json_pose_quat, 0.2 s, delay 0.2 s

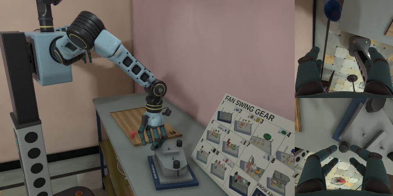R 245 -572 97, -8 -1 -100, 12 -99 0, 30, tips 18 -23 131, 19 23 131, -19 22 131, -19 -22 130. L 342 334 297, 0 0 -100, 0 -100 0, 112, tips 19 66 131, 19 -66 131, -19 -66 131, -19 66 131. Base. Camera -239 -1246 555, 54 78 -31, 82 -57 -1
{"right": {"position": [0.245, -0.572, 0.097], "rotation": [0.001, 0.997, 0.059, -0.042], "gripper": 0.030, "thumb": [0.018, -0.023, 0.131], "index": [0.019, 0.023, 0.131], "middle": [-0.019, 0.022, 0.131], "ring": [-0.019, -0.022, 0.130]}, "left": {"position": [0.342, 0.334, 0.297], "rotation": [0.000, 1.000, 0.000, -0.001], "gripper": 0.112, "thumb": [0.019, 0.066, 0.131], "index": [0.019, -0.066, 0.131], "middle": [-0.019, -0.066, 0.131], "ring": [-0.019, 0.066, 0.131]}, "base": [0.000, 0.000, 0.000]}

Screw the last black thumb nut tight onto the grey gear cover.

{"right": {"position": [0.256, -0.587, 0.097], "rotation": [0.024, 0.829, 0.558, -0.035], "thumb": [0.018, -0.024, 0.131], "ring": [-0.019, -0.022, 0.131]}}
